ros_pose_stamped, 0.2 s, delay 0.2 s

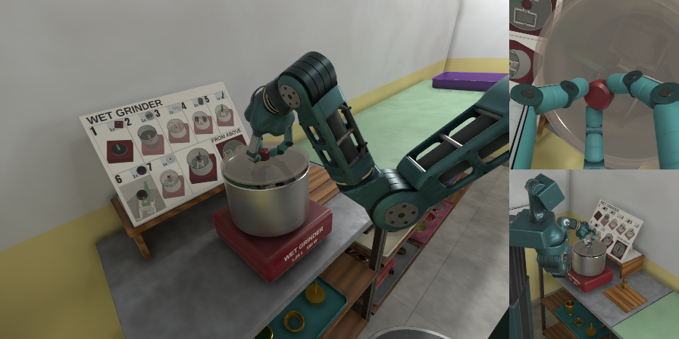R 204 481 271, 40 25 -88, -75 -47 -47, 22, tips 0 -15 151, 20 11 151, -18 10 152. Base. Camera -311 418 514, 86 15 -49, 10 -99 -12
pose: {position: {x: 0.2044, y: 0.4807, z: 0.2712}, orientation: {x: -0.849, y: 0.469, z: -0.116, w: 0.213}}
gripper: {position: 0.0222}
thumb: {thumb_x: 0.0000, thumb_y: -0.0148, thumb_z: 0.1509}
index: {index_x: 0.0195, index_y: 0.0113, index_z: 0.1513}
middle: {middle_x: -0.0180, middle_y: 0.0104, middle_z: 0.1517}
base: {forward: 0.0000, left: 0.0000, turn_left: 0.000}

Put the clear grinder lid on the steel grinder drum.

pose: {position: {x: 0.2043, y: 0.4807, z: 0.2567}, orientation: {x: -0.849, y: 0.470, z: -0.115, w: 0.212}}
gripper: {position: 0.0229}
thumb: {thumb_x: -0.0010, thumb_y: 0.0122, thumb_z: 0.1329}
index: {index_x: -0.0215, index_y: -0.0077, index_z: 0.1193}
middle: {middle_x: 0.0220, middle_y: -0.0116, middle_z: 0.1168}
base: {forward: 0.0001, left: 0.0000, turn_left: 0.000}
